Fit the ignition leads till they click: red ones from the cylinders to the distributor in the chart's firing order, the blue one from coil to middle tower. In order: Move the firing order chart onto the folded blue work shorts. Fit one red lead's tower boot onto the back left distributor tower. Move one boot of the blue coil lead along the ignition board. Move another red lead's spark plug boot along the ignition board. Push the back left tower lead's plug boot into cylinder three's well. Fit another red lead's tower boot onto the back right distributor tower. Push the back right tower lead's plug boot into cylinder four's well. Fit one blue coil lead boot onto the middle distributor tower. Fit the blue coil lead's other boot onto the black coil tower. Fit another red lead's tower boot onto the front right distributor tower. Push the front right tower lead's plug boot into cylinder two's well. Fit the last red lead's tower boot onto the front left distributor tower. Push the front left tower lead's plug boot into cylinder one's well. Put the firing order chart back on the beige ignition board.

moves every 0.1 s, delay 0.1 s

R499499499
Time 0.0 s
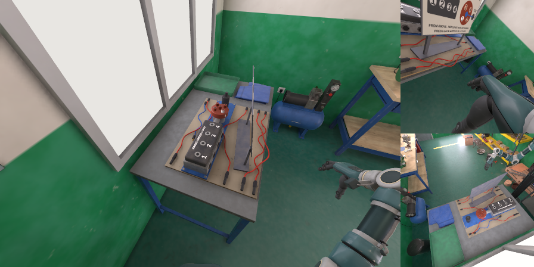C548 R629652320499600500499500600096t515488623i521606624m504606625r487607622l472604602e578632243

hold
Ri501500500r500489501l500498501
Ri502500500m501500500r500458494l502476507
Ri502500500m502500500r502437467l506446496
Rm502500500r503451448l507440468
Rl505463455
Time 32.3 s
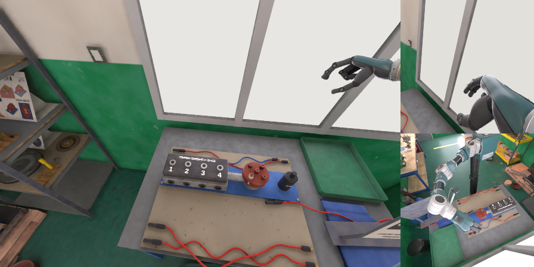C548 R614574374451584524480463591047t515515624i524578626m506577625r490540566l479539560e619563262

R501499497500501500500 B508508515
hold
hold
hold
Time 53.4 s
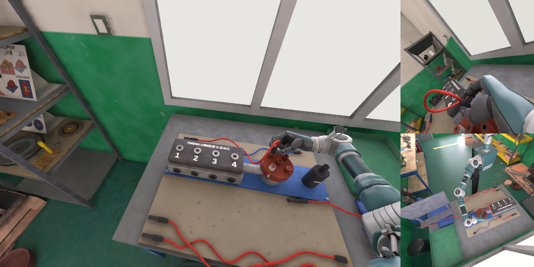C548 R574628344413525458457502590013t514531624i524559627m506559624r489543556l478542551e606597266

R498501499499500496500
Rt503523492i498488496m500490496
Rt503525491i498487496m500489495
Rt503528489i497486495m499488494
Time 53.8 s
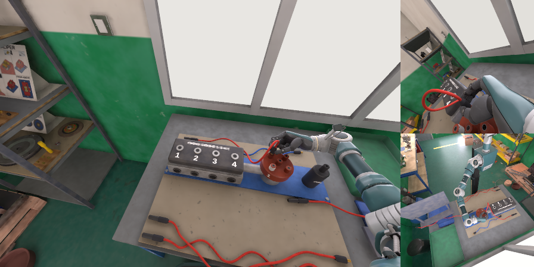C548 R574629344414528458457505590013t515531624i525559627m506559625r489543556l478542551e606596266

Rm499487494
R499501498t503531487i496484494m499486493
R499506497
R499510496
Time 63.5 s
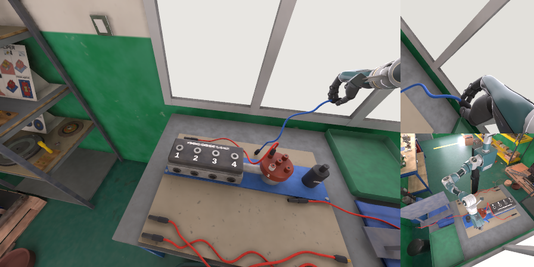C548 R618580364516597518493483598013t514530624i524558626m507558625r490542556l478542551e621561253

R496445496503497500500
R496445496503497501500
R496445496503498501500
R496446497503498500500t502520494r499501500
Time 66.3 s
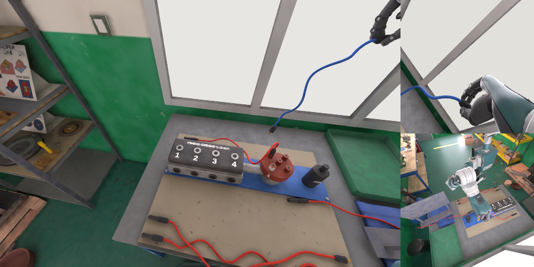C548 R615534362514595527486475596013t514530624i524558626m506558625r490543556l478542551e616551268

hold
hold
hold
hold
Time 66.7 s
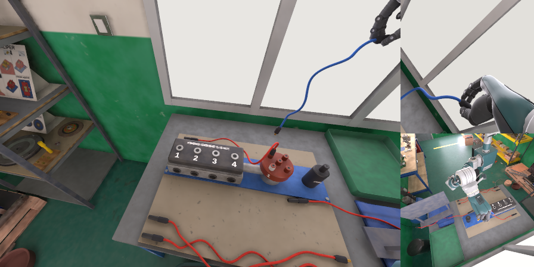C548 R615534362514595527486475596013t514530624i524558626m506558625r490543556l478542551e616551268

hold
hold
hold
hold
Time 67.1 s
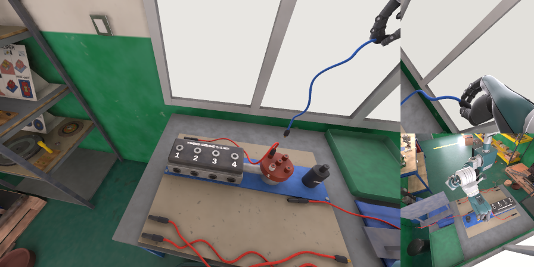C548 R615534362514595527486475596013t514530624i524558626m506558625r490543556l478542551e616551268

hold
hold
hold
hold
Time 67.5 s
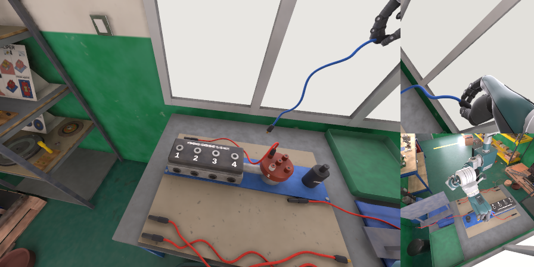C548 R615534362514595527486475596013t514530624i524558626m506558625r490543556l478542551e616551268

hold
hold
hold
hold
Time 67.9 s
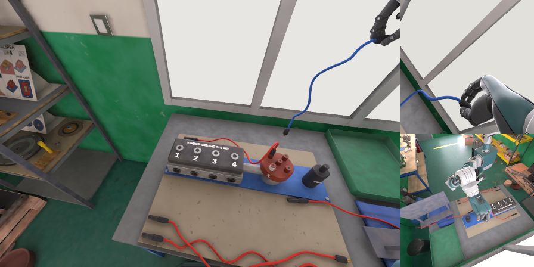C548 R615534362514595527486475596013t514530624i524558626m506558625r490543556l478542551e616551268

hold
hold
hold
hold
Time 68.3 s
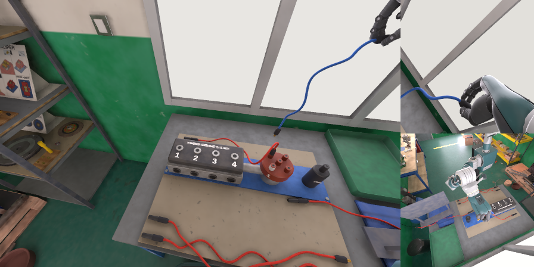C548 R615534362514595527486475596013t514530624i524558626m506558625r490543556l478542551e616551268

hold
hold
hold
hold
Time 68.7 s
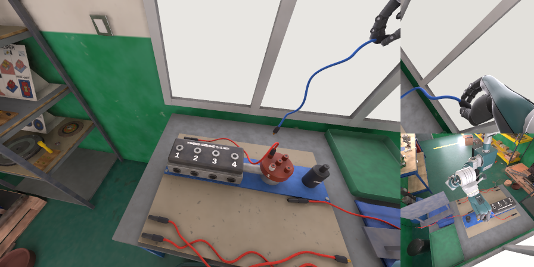C548 R615534362514595527486475596013t514530624i524558626m506558625r490543556l478542551e616551268

hold
Rt501519494i499491497m500494498
hold
hold
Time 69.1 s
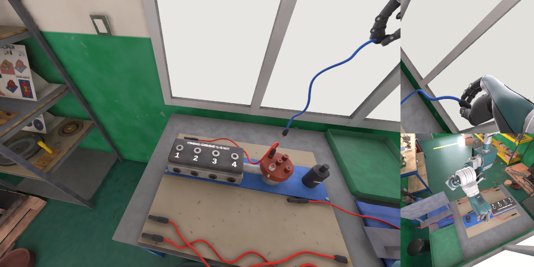C548 R615534362514595527486475596013t514530624i524558626m506558625r490543556l478542551e616551268

hold
Rm499492497
hold
hold
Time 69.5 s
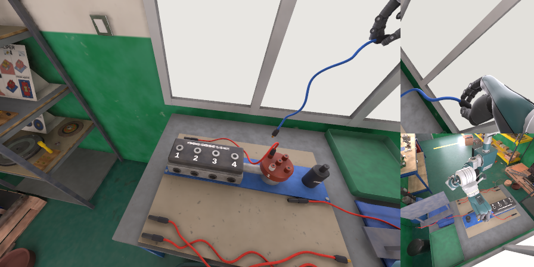C548 R615534362514595527486475596013t513530624i525558626m506559626r490543556l478542551e616551268

hold
hold
hold
Rt504518494i497491497m500491496 B499503496
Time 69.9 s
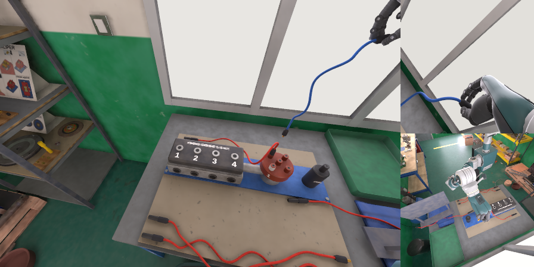C548 R615534362514595527486475596013t513531624i525558626m506559626r490543556l478542551e616551268

B498511484
B496523468
B495534452
B494543440
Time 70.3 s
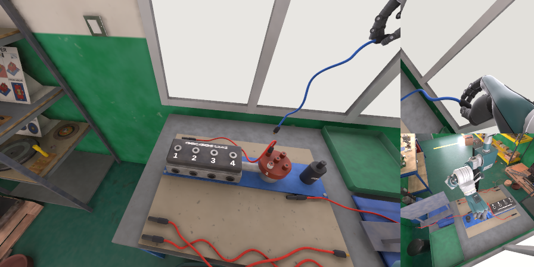C548 R615535362514595527486475596013t514531624i524558626m506559626r490543556l478542551e614551267

B494549432
B493553428
B493553427
B494550430
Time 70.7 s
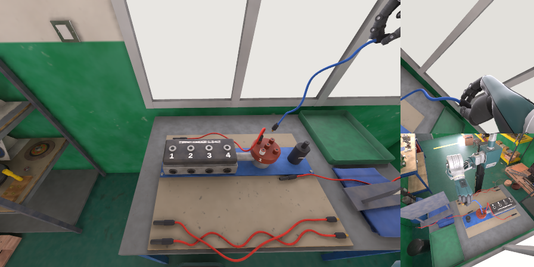C548 R615534362514595527486474596013t514531624i524558626m506559626r490543556l478542551e616551268

B495545436
B495537447
B496528460
B498517476
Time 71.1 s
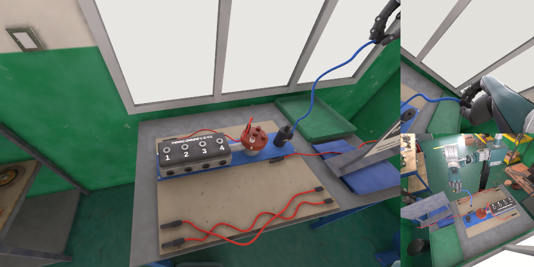C548 R616534363514595527486474596013t514531624i524558626m506559626r490543556l478542551e617551268

hold
hold
hold
hold
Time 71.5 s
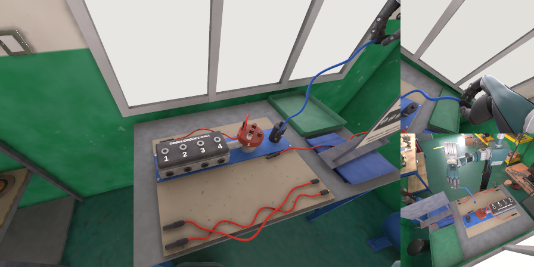C548 R616535363514595527486474596013t514531624i524558626m506559626r490543556l478542551e616551268

hold
hold
hold
hold
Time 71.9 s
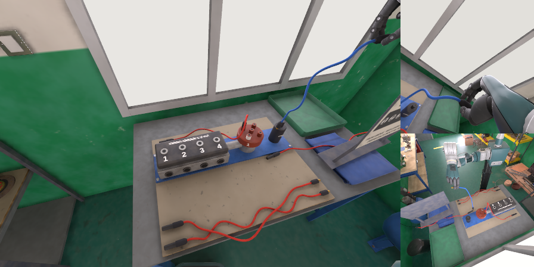C548 R615534362514595527486474596013t514531624i524558626m506559626r490543556l478542551e616551268

hold
hold
hold
hold
